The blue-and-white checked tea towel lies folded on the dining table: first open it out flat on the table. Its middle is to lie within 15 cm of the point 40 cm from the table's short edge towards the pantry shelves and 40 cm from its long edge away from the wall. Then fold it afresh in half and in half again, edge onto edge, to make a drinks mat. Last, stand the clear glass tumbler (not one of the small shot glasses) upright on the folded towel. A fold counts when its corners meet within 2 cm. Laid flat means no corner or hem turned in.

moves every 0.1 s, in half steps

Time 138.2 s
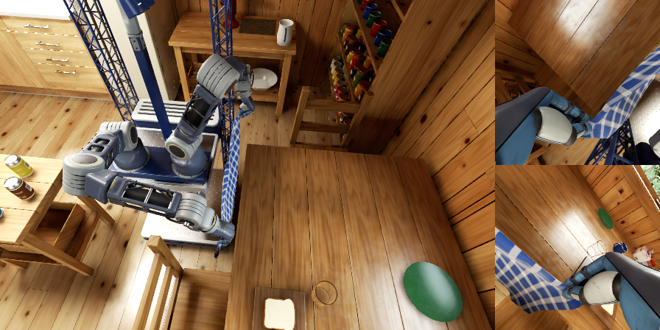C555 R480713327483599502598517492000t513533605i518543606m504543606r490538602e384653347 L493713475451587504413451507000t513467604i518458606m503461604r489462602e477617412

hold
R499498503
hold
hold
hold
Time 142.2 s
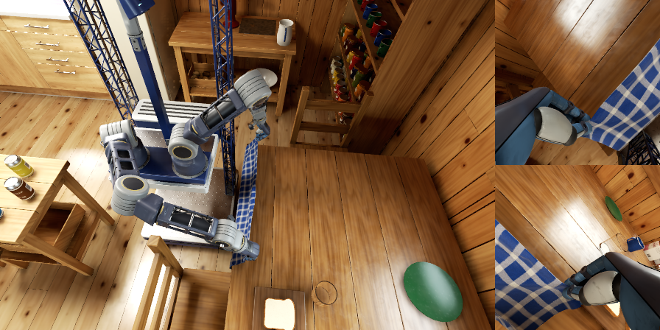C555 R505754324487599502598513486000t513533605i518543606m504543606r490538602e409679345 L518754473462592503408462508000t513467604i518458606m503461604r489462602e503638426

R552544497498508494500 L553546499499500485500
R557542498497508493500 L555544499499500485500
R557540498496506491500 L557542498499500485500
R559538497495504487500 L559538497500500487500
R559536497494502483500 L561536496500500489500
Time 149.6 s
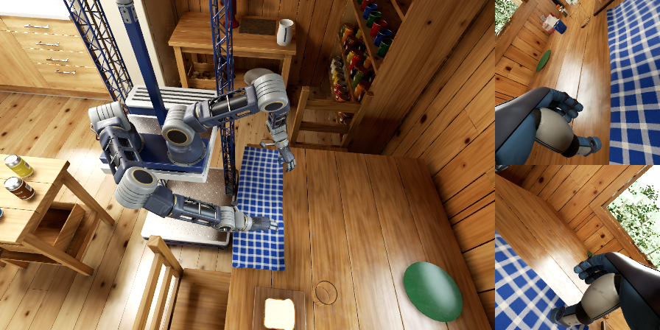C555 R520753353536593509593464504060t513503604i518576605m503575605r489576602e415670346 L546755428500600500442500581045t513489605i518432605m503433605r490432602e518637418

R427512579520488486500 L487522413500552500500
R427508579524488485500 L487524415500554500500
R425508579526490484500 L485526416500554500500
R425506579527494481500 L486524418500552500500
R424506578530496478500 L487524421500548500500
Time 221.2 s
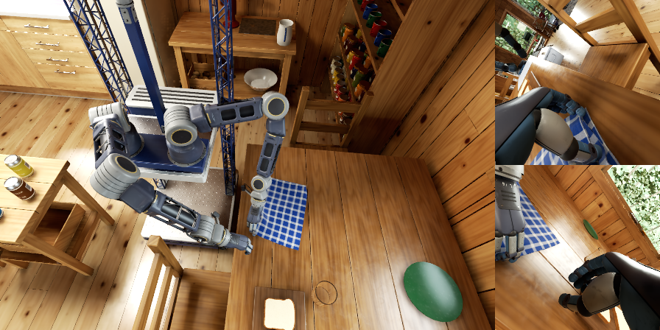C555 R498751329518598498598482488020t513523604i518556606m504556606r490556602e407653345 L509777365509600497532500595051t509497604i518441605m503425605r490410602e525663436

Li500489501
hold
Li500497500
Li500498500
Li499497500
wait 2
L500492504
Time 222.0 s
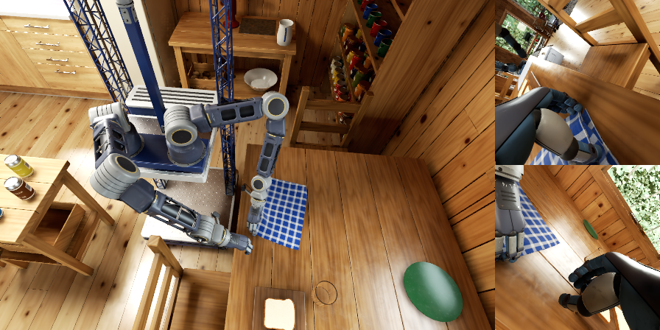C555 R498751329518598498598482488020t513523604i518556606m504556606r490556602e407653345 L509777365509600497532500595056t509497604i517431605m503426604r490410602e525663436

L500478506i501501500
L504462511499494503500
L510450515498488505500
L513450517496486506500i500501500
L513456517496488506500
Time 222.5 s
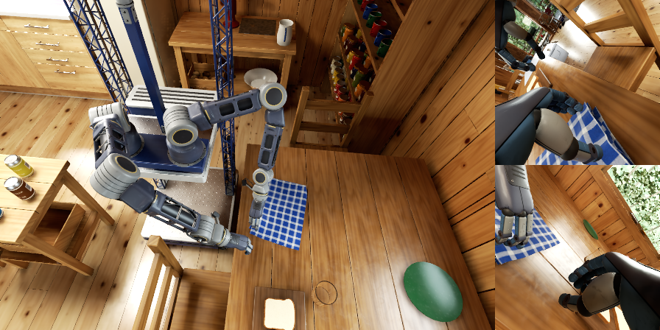C555 R498751329518598498598482488020t513523604i518556606m504556606r490556602e407653345 L511767368506600496526502597056t509497604i518432605m503425605r490410602e522656442

L507472512
hold
hold
hold
hold
L500500517495490498500t503493501i500506500m500506500r500506500
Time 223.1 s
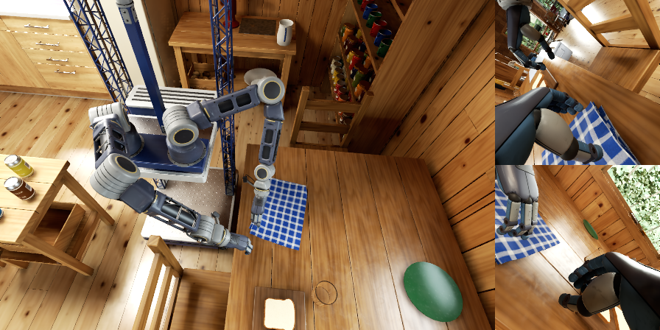C555 R498751329518598498598482488020t513523604i518556606m504556606r490556602e407653345 L512764369504600496523503597056t509497604i518432605m503425605r490410602e520654446

L503500535490480497500t503487501i500512500m500512500r500512500
L505500541490478497500t503488500m500512500e482508549
L503500535490482497500t501490500i500506500m500512500r500511500e489492521
L501498530491484499500t501491500m500506500r500511500e492486512
L499498530491484499500t500493500m500506500r500511500e493486505
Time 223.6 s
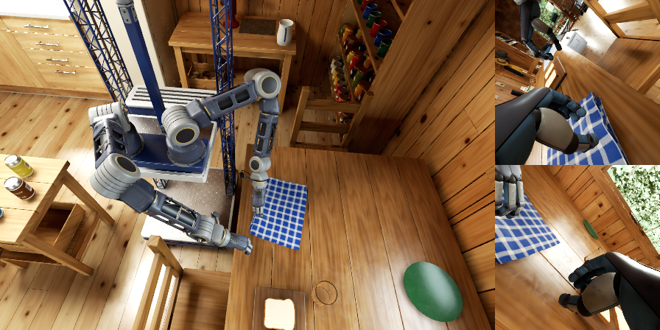C555 R498751329518598498598482488020t513523604i518556606m504556606r490556602e408653345 L513764378507599488506511599028t512482605i518444606m503441606r490426603e517654455

L501498532490482497500t500497500r500511500e494486507
L502500546487474499500t500498499i500502499m500502499r500514500e493488509
L506500568482464496500t501491498i500506499m500503499e491490510
L507500581477456496500t500499500i500499500m500501500e492500512
L506502583476452494500i500498500e496510517
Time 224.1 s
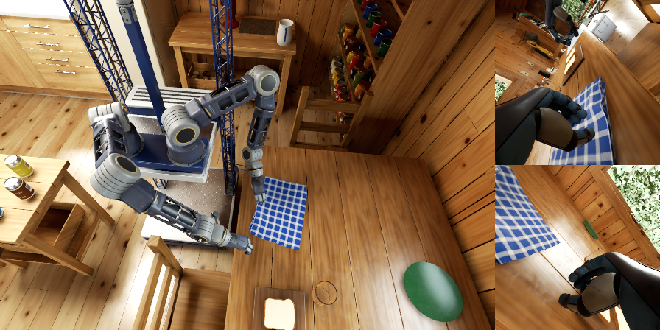C555 R498751329518598498598482488020t513523604i518556606m504556606r490556602e408653345 L515765392515596477479526594016t513474604i518447605m503445605r490443603e514652458

L506502585476452494500e500520513
L506500585476452494500i500499500m500499500e502526512
L506500583477454496500e500538513
L506502579479456495500e501540515
L504502562483464496500e502536510
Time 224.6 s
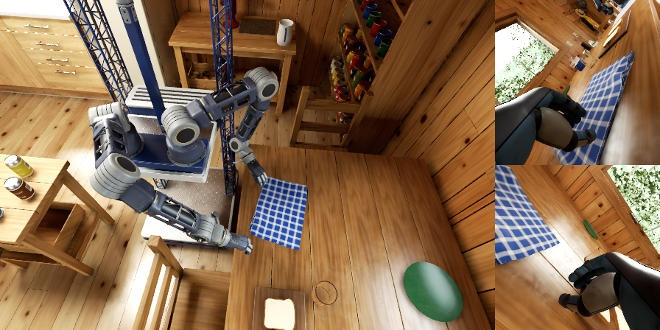C555 R498751329518598498598482488020t513523604i518556606m504556606r490556602e408653345 L517765413531589467444545569021t512477605i518444605m503444605r490444603e514659462

L503500542488476496500e502526506
L502498523492486496500e503516501
Le501506502
hold
hold
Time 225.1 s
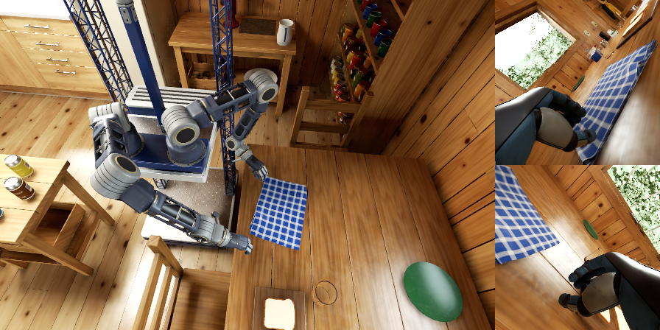C555 R498751329518598498598482488020t513523604i518556606m504556606r490556602e408653345 L518765419537586466437550559021t512477605i518444605m503444605r490444603e515663462

hold
hold
L500500500
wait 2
R498498501 L499498496501500502500t500501500i500499500m500499500r500498500
R495494493 L498498477504496505500t500509500i500492500m500492500r500491500e516498468
R492490484 L498496454505492509500t500508500m500492500e534496432
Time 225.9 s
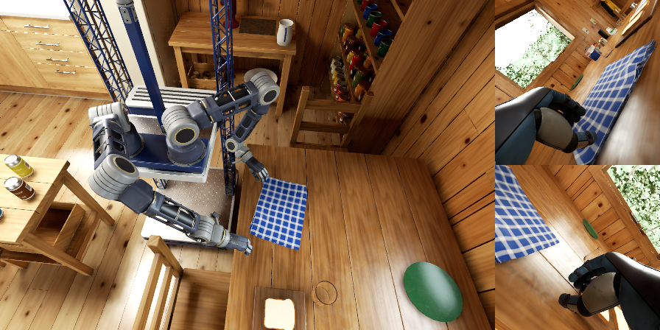C555 R497750328518598498598482488020t513523604i518556606m504556606r490556602e407653345 L518765415535588468434548558030t512482605i518440605m503440605r490439603e516663460

R490486474 L495492425509488512500e547496386
R487484464 L494492404511484517500e548488349
R483484460 L494492393513480518500i500499500e533480355
R483482461 L494490393513480518500
R484480463 L493490396514482520500
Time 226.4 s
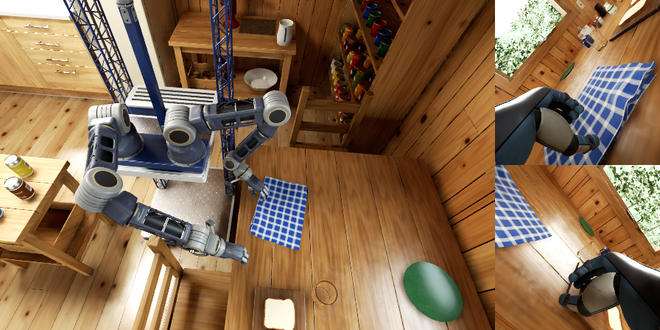C555 R494746318518598498598482488020t513523604i518556606m504556606r490556602e395661339 L516764389524595483419530551037t512486605i518436605m503436605r490435603e525659426

R487482464 L495492395514482520500
R487484466 L495496395513480518500e487468396
R487486471 L496502399513478518500e483470404
R488486475 L497512407513478518500e481480409
R490488478 L500520415513478518500e480492418
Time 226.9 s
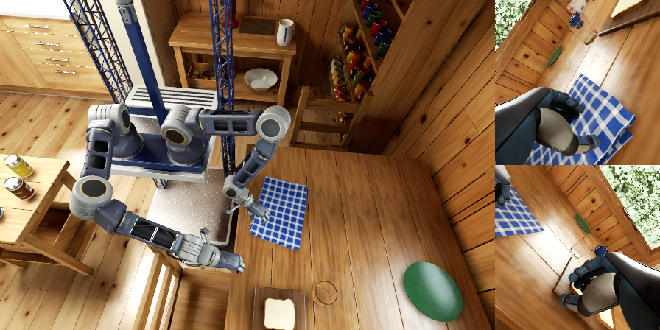C555 R491743309518598498598482488020t513523604i518556606m504556606r490556602e387667336 L514765362509600498408509537037t512486605i518436605m503436605r490435603e521651399

R492492484 L500522432510482515500
R495494491 L501516451507486512500
R497496499 L502508476505492507500
hold
hold
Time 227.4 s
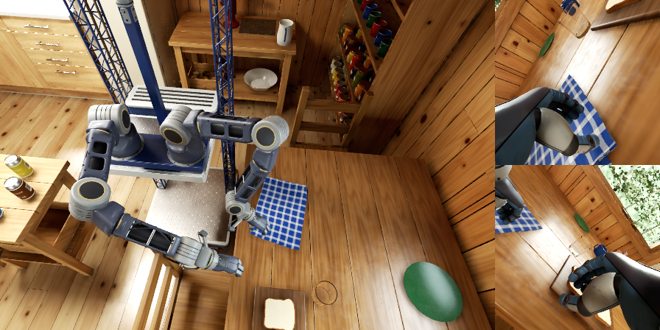C555 R490742307518598498598482488020t513523604i518556606m504556606r490556602e386669335 L514768353501600504404500530037t512486605i518436605m503436605r490435603e518651388

L499498503
hold
hold
hold
L500498504
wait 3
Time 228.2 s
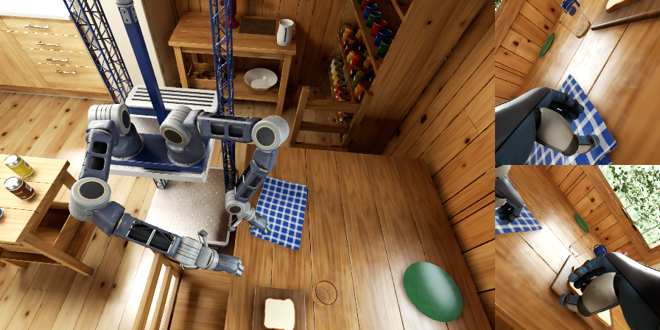C555 R490742307518598498598482488020t513523604i518556606m504556606r490556602e386669335 L514769353501600504404500529037t512486605i518436605m503436605r490435603e518651388

L498516501
L498532501
L498532501
L501524502e506530500
L501518502
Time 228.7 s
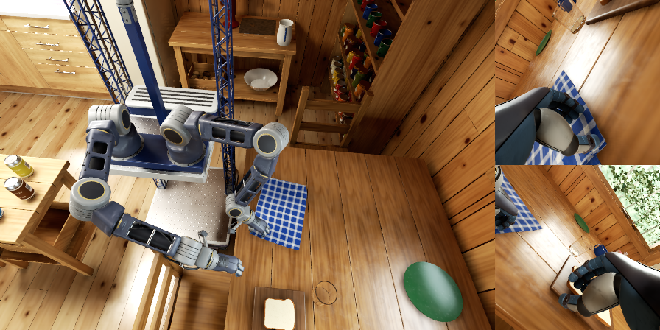C555 R490742307518598498598482488020t513523604i518556606m504556606r490556602e386669335 L514776353501600504404500529037t512486605i518436605m503436605r490435603e519657387

L501514502
L498508501
hold
Lm500499501
Lt501500500m500498501
Lt501495500i500504501m500504501r500506500
L501504502
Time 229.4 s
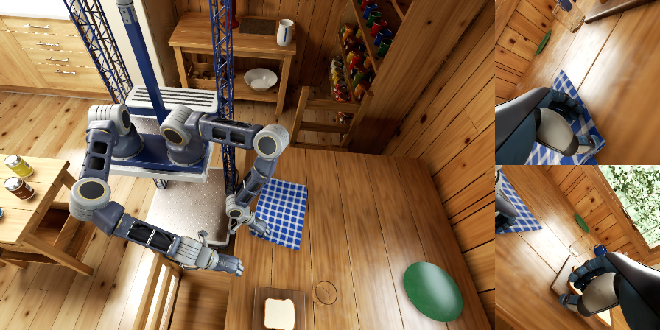C555 R490742307518598498598482488020t513523604i518556606m504556606r490556602e386669335 L514776353501600504404500529037t512486604i518437605m503437605r490436603e520659387

L503504501i500505500m500504500r500506500
L504506500t500495500i500506500m500505500r500506500
L504506500i500506500m500505500r500506500
L504506500t500495500i500506500m500504500r500506500
L504506500t501494500i500506500m500505500r500506500
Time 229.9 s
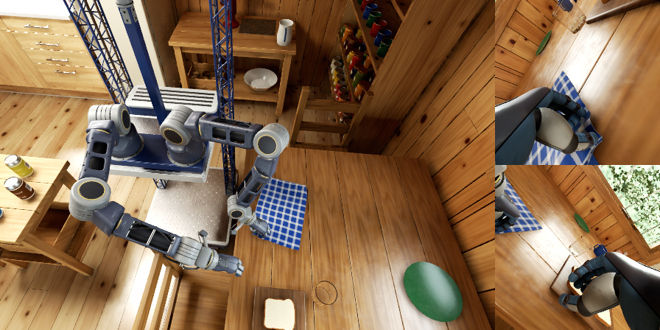C555 R490742307518598498598482488020t513523604i518556606m504556606r490556602e386669335 L516776352502600503404501529025t512482605i517444606m503444605r490446603e520658387

L504506500t501494500i500506500r500506500
L504506500t501494500i500506500m500504501r500506499
L504506500t501493500i500506500m500504501r500506499
L503506501t501493499i500507499m500505500r500506500
L501506502t501492499i500507499m500505500
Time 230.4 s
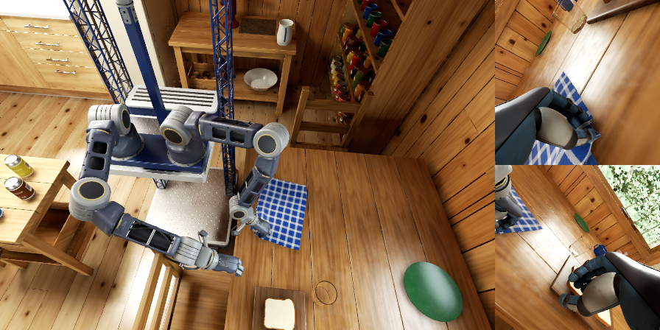C555 R490742307518598498598482488020t513523604i518556606m504556606r490556602e386669335 L518776352501600503404500530012t512476605i517452606m503451605r490455602e520658387

Lt501492499i500506499m500505500r500505500
Lt501498499i500506499m500505500r500505500
L497504503i500506499
L500492504m500500499
L501480504t500496499i500501499m500501499
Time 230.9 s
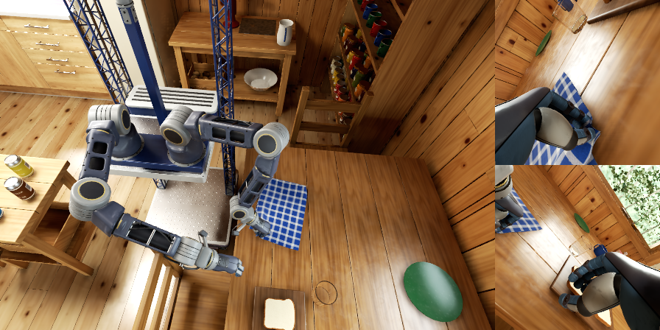C555 R490742307518598498598482488020t513523604i518556606m504556606r490556602e386669335 L518776352501600504404500530006t512476605i517458605m503455605r490461603e519657387

L506468504t502480494i499509496m501505498e499472513
L506462504t504466484i498517490m501510495
L505464502t507457474i498522486m501512493
L504470500i498523486m501511494
L501482504
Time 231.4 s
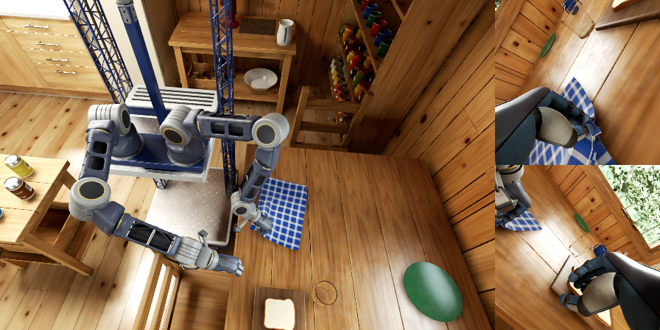C555 R490742307518598498598482488020t513523604i518556606m504556606r490556602e386669335 L520767352501600503404500530000t514469604i518457605m504458604r490461603e518649389

hold
Lt505461475i497526485m501512494
Lt505461475i497526484
Lm501512493
Lt505461475i497527484m500513493
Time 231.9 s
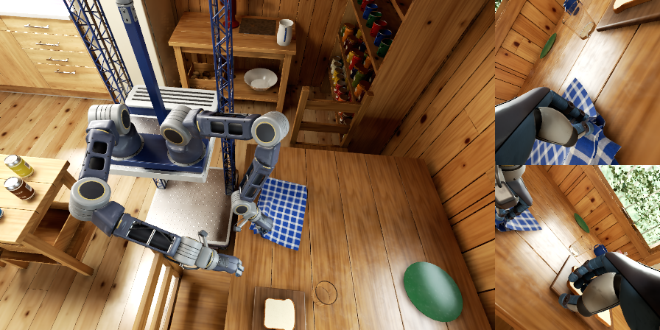C555 R490742307518598498598482488020t513523604i518556606m504556606r490556602e386669335 L520767352501600504404500529000t515469604i518457606m505458605r490461603e518648390

hold
hold
Lt504460474m501513492
hold
L503488503
L514470508500504500500i497528483
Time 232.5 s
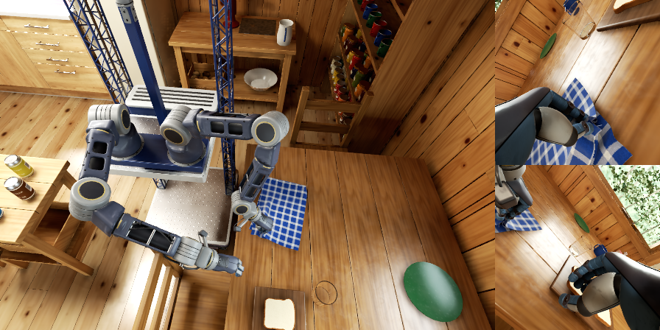C555 R490742307518598498598482488020t513523604i518556606m504556606r490556602e386669335 L520766352501600504404500530000t515469604i518457606m503459605r490461603e518647390

L523454511500510500500e490454531
L531446514500512500500
L535444514498514501500
L541444517498516501500
L548450520498520501500
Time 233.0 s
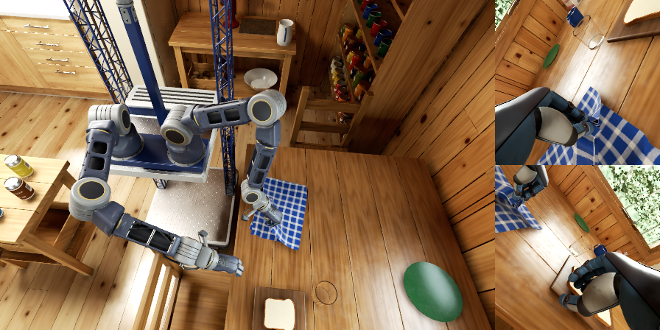C555 R490742307518598498598482488020t513523604i518556606m504556606r490556602e386669335 L529753355501600503409500540000t515469604i518457606m503459605r490461603e514632400

L553456523496520501500
L550464524496518501500
L541472519496516501500
L526482514498512501500
hold
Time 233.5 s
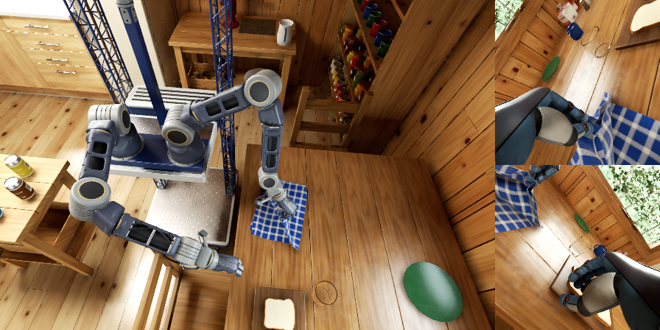C555 R490742307518598498598482488020t513523604i518556606m504556606r490556602e386669335 L541744360500600500416500554000t515469604i518457606m503459605r490461603e511625411

Lt505460474
hold
hold
Li496528483
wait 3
R500498513509504496500t500496500i500504500m500504500r500504500 L494488507500502500500e497494516
R504498526518510491500t500485500i500515500m500515500r500514500 L488476513500506500500e489484523
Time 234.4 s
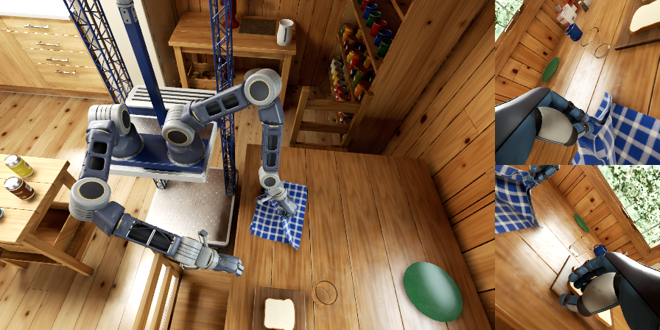C555 R490742308519598500597482486021t513522604i518556606m504556606r490557602e386669335 L541744360500600500417500555000t515469604i518457606m503458605r490461603e511625413

R506498538527518488500r500514500 L484466519498510501500e480470527
R507498547532522484500 L478460521498514501500e475464529
R509498552536522482500 L475456524500514500500e469462531
R509500552536522482500 L475454524500514500500
R510502554536524482500 L475456524500514500500
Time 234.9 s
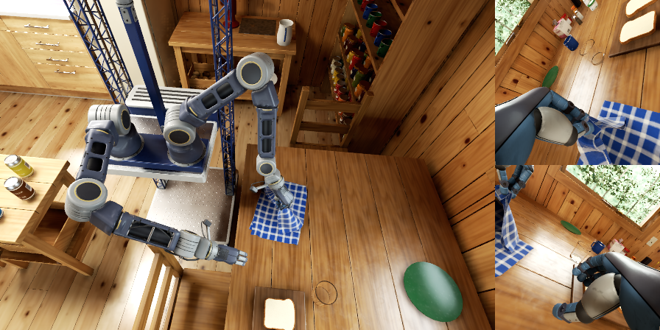C555 R493742321535591523589475462049t513508604i518570606m504570606r490570602e383669335 L535733366500600500423500564000t515469604i518456606m503458605r490461603e504615421

R510500554536524482500 L473456525500514500500m501514492
R511502558536522482500 L474458527500516500500
R512506560536522482500 L473460530500516500500
R513506563536524482500 L469460531500516500500
R513506563534522483500 L467462532500516500500
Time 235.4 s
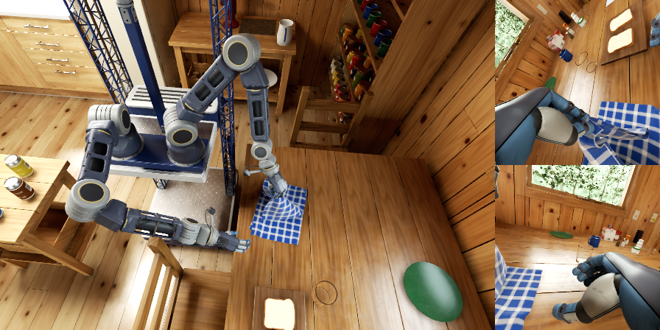C555 R497743337556572541574479436050t513508604i518570606m504571606r490571602e384670335 L528723373501600500434500575000t516469604i518456606m504458606r490461603e493606431

R512504553529518487500 L474470527500514500500
R508504540522514490500 L480476520498512501500
R508504533518512491500 L482480515498510501500e475486514
R509502535518512491500 L483482517500508500500e469476492
R509502535518512491500 L483480517500508500500e466474483
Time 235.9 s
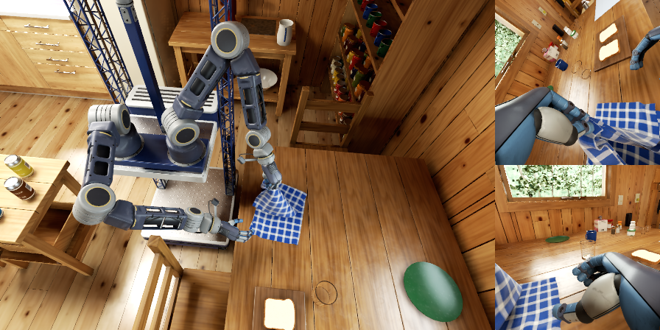C555 R501744348569555546562488422050t513508604i518570606m504571606r490571602e386677335 L523716378501600500442500581000t516469604i518456606m504458606r490461603e485601437

R507502536518510491500 L484480519500508500500e466476483
R506504534518510491500 L484482519500508500500e465476481
R506504534516512492500 L481482518500508500500e466478479
R508502531514510492500 L482482515501508502500e468482484
R506500528512508493500 L484486515501508502500e475486490
